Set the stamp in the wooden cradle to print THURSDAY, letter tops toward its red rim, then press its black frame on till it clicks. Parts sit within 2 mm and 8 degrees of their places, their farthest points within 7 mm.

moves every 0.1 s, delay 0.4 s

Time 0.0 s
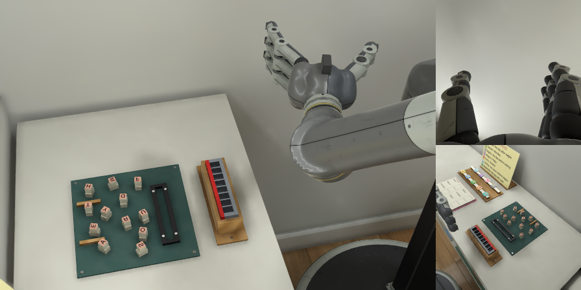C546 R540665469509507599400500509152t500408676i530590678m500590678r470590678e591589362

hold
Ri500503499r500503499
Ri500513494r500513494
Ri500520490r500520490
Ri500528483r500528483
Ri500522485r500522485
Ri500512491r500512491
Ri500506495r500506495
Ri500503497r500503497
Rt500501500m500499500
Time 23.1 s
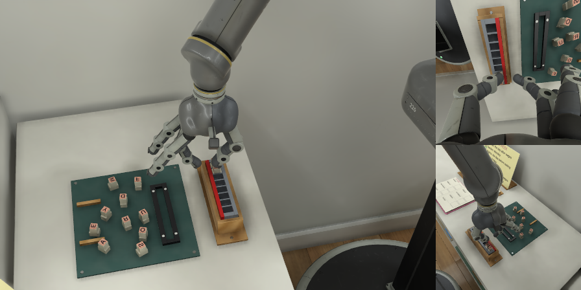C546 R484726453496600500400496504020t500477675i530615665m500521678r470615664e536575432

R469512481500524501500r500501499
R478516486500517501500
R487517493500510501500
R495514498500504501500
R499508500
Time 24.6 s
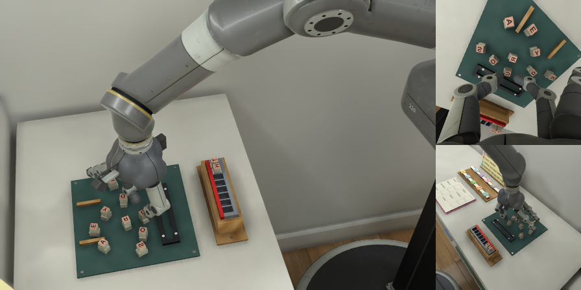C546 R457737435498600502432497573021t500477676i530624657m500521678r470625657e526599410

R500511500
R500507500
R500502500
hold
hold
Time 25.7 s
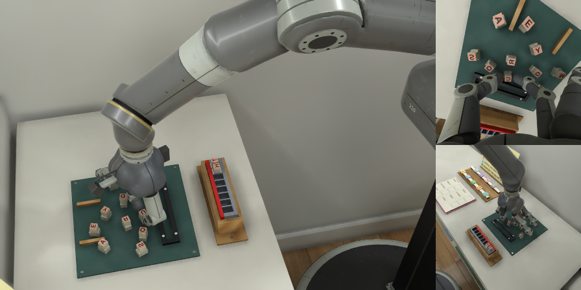C546 R457742435498600503442497582016t500479676i530624657m500518678r470625657e524604408

Rt500510496i500492506m500482492r500493506
Ri500491507r500492506
R500499500t500511496i500492506m500483493r500492506
R500492500i500492506r500492506
R501483500500501500500i500492505r500492505
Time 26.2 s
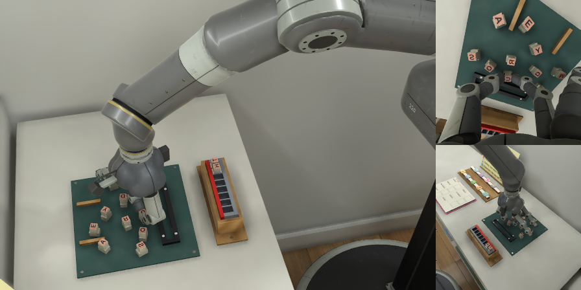C546 R457742435498600503442497581009t500481675i530621660m500514678r470620661e524604408

R503470501500505500500i500492505r500492505
R507463503500510500500i500492505r500492505
R515472508500521500500i500492505r500492505
R523488512500532499500i500492505r500492505
R525496512500537499500i500494503r500492504e509498483
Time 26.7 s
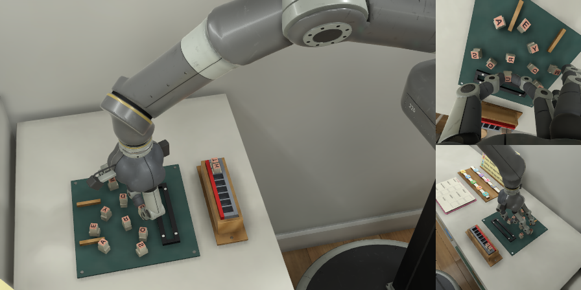C546 R457735435498600503445496583008t500482675i530608669m500514678r470608669e527598408

R524497512500537499500
R525497513500537499500
R526497513500537500500i500498501r500498501
R525497513501537500500
R525497512501537499500
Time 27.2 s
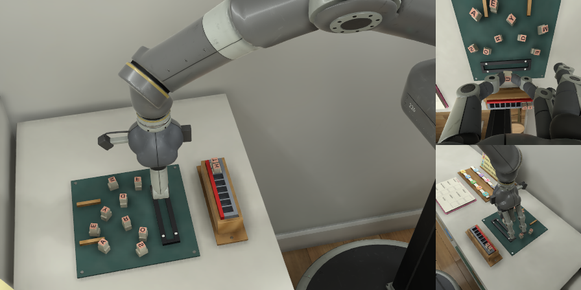C546 R468726441500600503500497600008t500482675i530598675m500514678r470597675e533592401

R525497513500537499500
R525497513500536500500
R524497512500534500500
R522498511500531499500
R518501509500526499500
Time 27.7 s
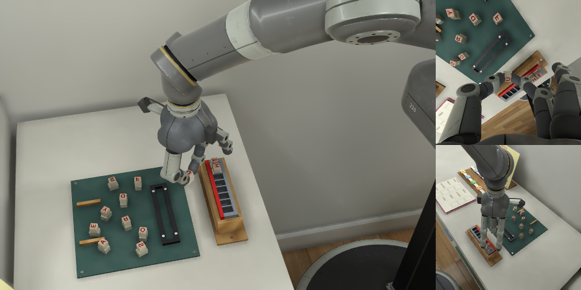C546 R483724448502600503567497574008t500482675i530596676m500514678r470595676e537592395

R514503508500521500500
R509505505500513500500
R505507503500506499500
R502506501
Re500505497
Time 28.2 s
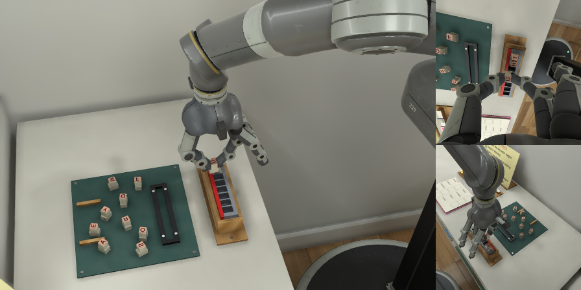C546 R494724454503600501596497528008t500482675i530596676m500514678r470595676e539594392

hold
hold
hold
hold
hold
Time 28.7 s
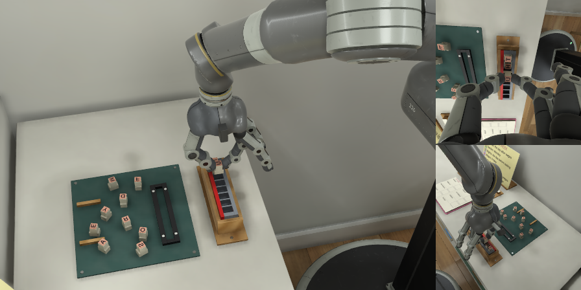C546 R495726455504600501597496522008t500482675i530596676m500514678r470595676e538596391

hold
R500502500
R500504500
R500505500
R500505500
R500505500
R500505500
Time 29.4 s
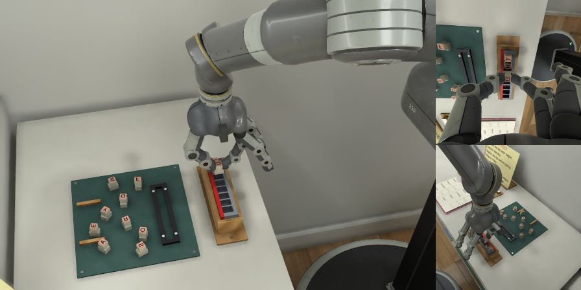C546 R495727455504600501597496522008t500482675i530596676m500514678r470595676e537597391

R500505500
R500504500
R500504500
R500505500
R500505500
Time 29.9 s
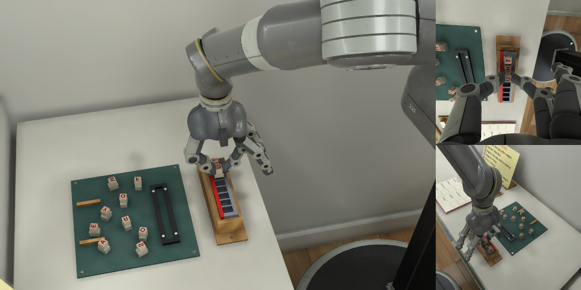C546 R495730455504600501597496522008t500482675i530596676m500514678r470595676e536599391

R500504500
R500503500
hold
hold
Rt500505498m500492497
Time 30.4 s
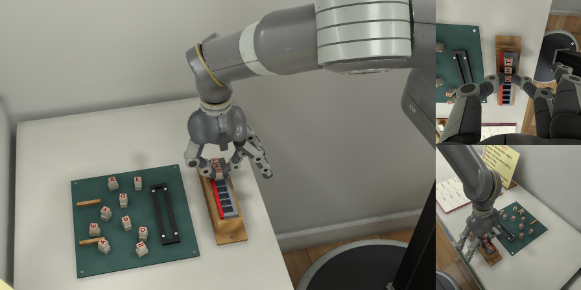C546 R495732455504600501597496522008t500482675i530596676m500514678r470595676e535601391

Rt500501500m500499500
Rt500498500m500501500
Rt500497500m500503500
Rt500497500m500504500
hold
Rt500498500m500504501
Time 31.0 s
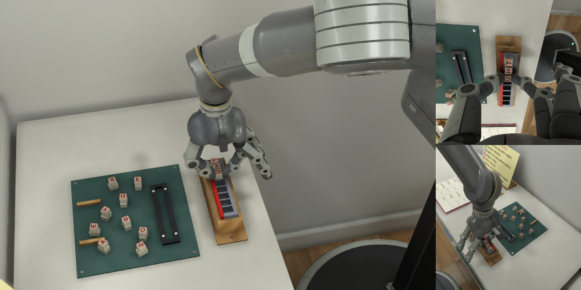C546 R495733455504600501597496522011t500480676i530596676m500514678r470595676e535601391

Rm500504501
R500495500m500504501
R500487500t500501500m500504501
R495483497500494500500t500501500i500512494r500512494
R484483492500483500500i500517490r500518490
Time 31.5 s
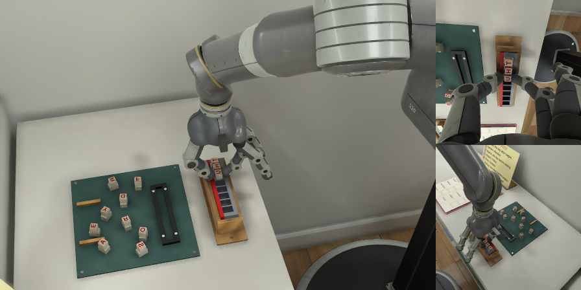C546 R495733455504600501597496522016t500477676i530596676m500517677r470595676e535601391

R474489487500472500500t500499500i500520487r500518489
R469497484500465500500t500499500i500517488r500515490
R466502484500462500500i500512490r500513490
R465503483500462500500i500507494r500509492
R466503483500462501500i500504496r500505496
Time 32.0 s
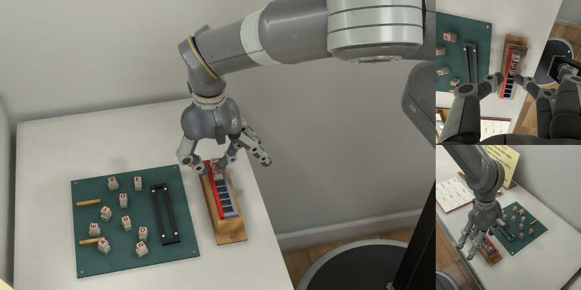C546 R489726451503600502589496546020t500478676i530611668m500521678r470610668e538595392

R466503482500462501500r500505496
R466503482499462500500
R467504483499462500500r500503497
R467504484500463501500
R469504484500465501500
